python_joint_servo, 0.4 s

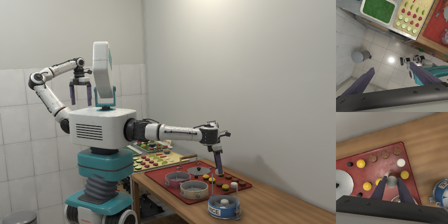R joints 79 75 -84 98 -102 84 80, 454 -474 919, 9 -13 -99, -84 -55 0, 38. L joints 13 139 11 95 142 -105 12, 299 395 1285, 0 0 -100, 0 -100 0, 128. Torso joints 391. Base. Camera -1226 -1109 1568, 86 49 -17, 49 -87 -3
right.servo_j([1.381, 1.310, -1.471, 1.702, -1.787, 1.464, 1.396])
right.gripper.move(0.038)
left.servo_j([0.223, 2.418, 0.188, 1.666, 2.480, -1.839, 0.213])
left.gripper.move(0.128)
torso.move(0.391)
base.move(0.000, 0.000, 0.000)

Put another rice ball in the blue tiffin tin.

right.servo_j([1.336, 1.610, -1.452, 1.873, -1.751, 1.430, 1.385])
